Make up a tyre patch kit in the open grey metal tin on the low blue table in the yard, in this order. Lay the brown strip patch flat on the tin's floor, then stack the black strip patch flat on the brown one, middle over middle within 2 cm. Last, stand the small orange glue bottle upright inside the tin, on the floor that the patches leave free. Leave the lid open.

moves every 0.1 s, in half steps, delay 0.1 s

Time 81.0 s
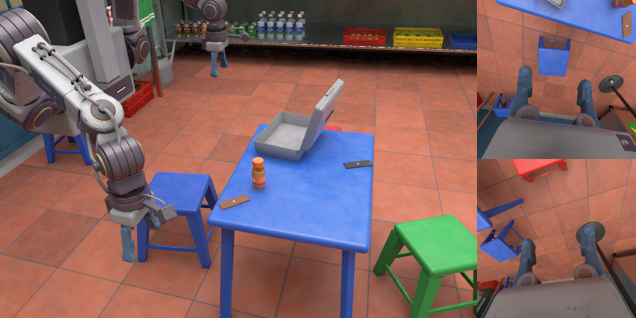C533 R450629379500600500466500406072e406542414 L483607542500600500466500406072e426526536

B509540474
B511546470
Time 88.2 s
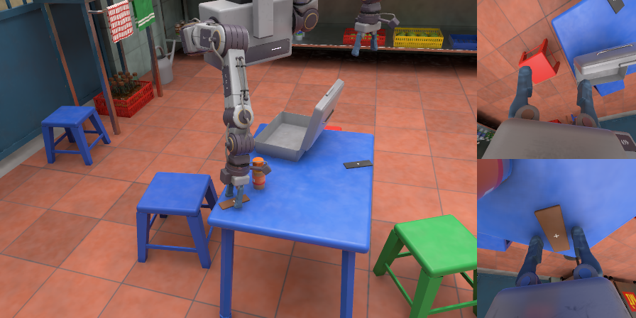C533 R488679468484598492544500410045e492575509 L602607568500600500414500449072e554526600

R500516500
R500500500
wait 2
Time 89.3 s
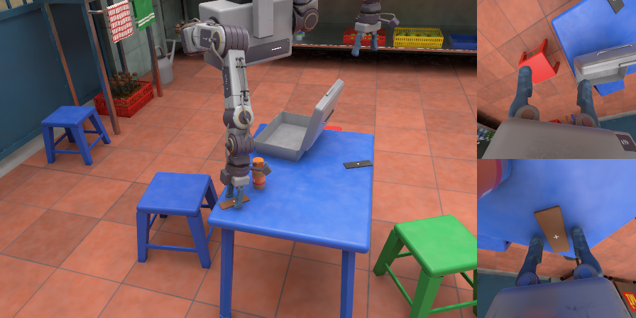C533 R488680468484598492544500410041e492575509 L602607568500600500414500449072e554526600

hold
hold
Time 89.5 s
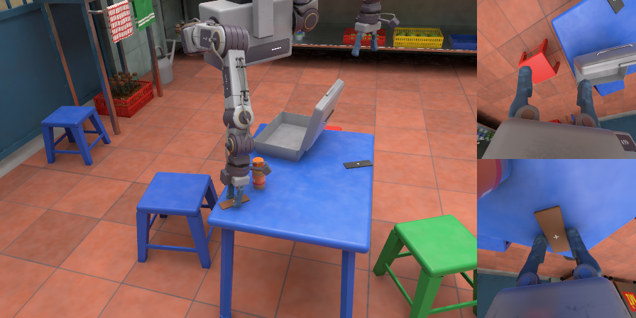C533 R488680468484598492544500410031e492575509 L602607568500600500414500449072e554526600

hold
R500500500500500500495
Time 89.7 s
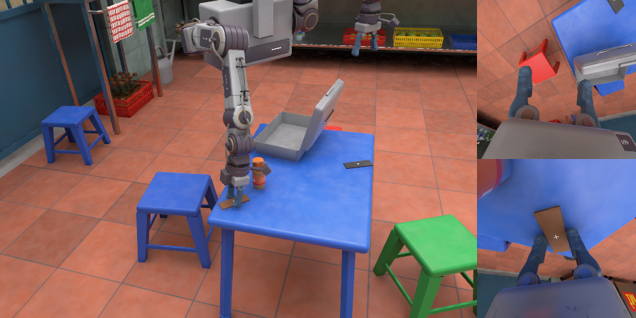C533 R488680468484598492544500410030e492575509 L602607568500600500414500449072e554526600

R500496500
R500486500
R500472500
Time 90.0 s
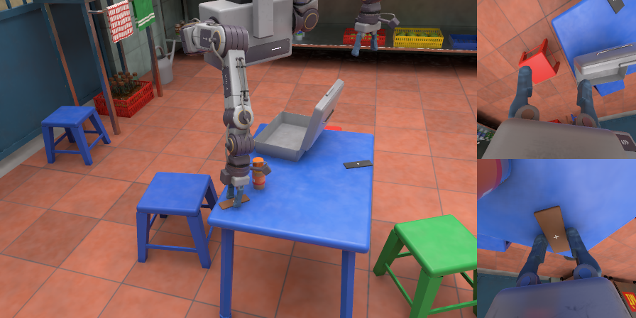C533 R488680468484598492544500410030e492575509 L602607568500600500414500449072e554526600

R500458500
R500450500
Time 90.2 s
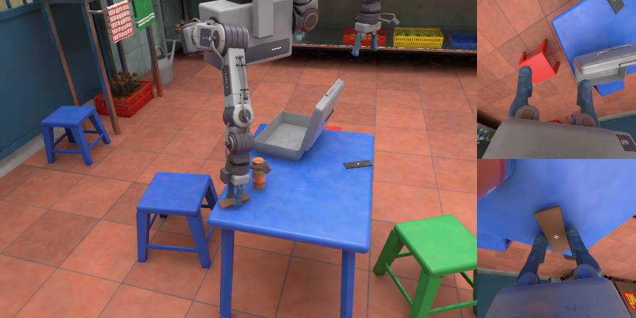C533 R488678468484598492544500410030e492573509 L602607568500600500414500449072e554526600

R500454500
R500466500
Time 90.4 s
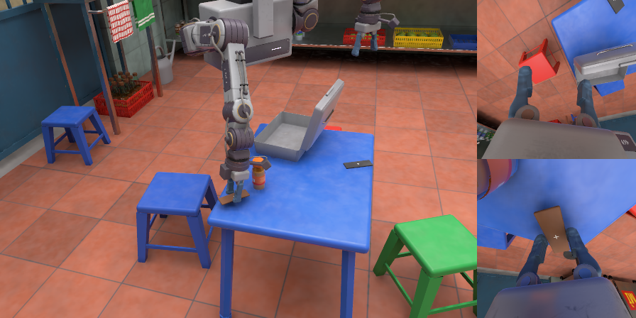C533 R488673468484598492544500410030e492569510 L602607568500600500414500449072e554526600

R498480501
R500490500
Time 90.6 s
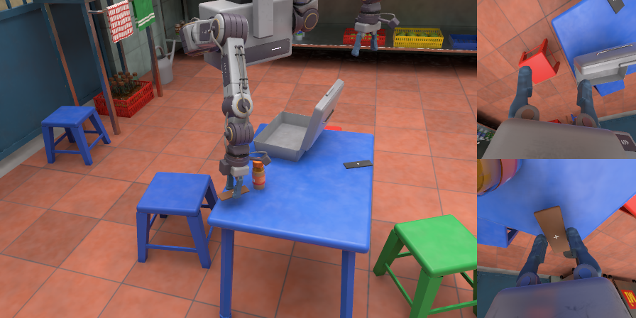C533 R488671468484598492544500410030e492568511 L602607568500600500414500449072e554526600

hold
hold
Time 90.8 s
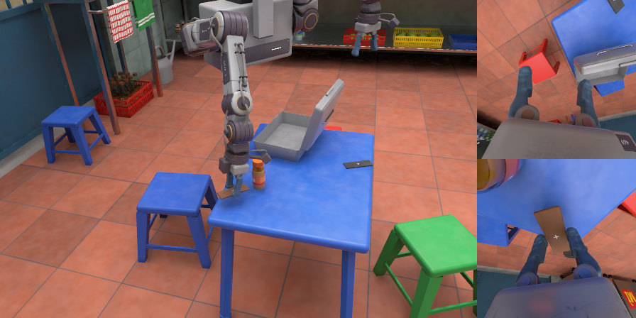C533 R488670468484598492544500410030e492567511 L602607568500600500414500449072e554526600

hold
R496492517500506500500
R492480536500514500500
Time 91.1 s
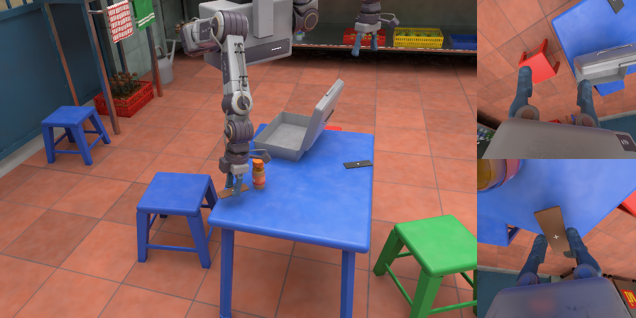C533 R488670468484598492544500410030e492566511 L602607568500600500414500449072e554526600

R486466567500526500500
R482454593500536500500
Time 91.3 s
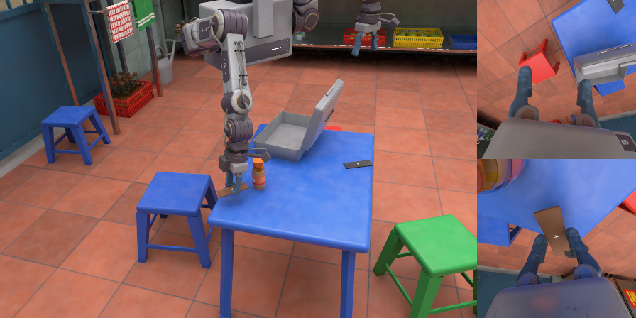C533 R488669470484598492542500409030e492565512 L602607568500600500414500449072e554526600

R486446618502544499500
R498446630502548499500
